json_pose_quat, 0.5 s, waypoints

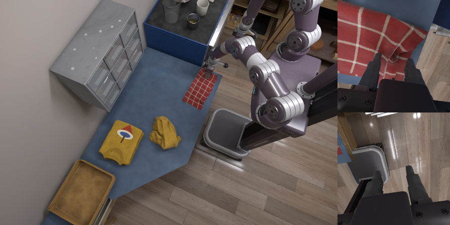R 315 -336 923, 1 0 -100, 0 -100 0, 44. L 401 -132 792, 0 1 -100, 0 -100 -1, 44. Base. Camera 369 620 1957, 14 -30 -94, -91 -42 0
{"right": {"position": [0.315, -0.336, 0.923], "rotation": [0.001, 1.000, -0.001, 0.004], "gripper": 0.044}, "left": {"position": [0.401, -0.132, 0.792], "rotation": [0.006, -1.000, -0.002, 0.002], "gripper": 0.044}, "base": [0.000, 0.000, 0.000]}

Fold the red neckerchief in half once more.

{"right": {"position": [0.314, -0.336, 0.923]}, "left": {"position": [0.401, -0.133, 0.773], "rotation": [0.005, -1.000, -0.002, 0.001]}}
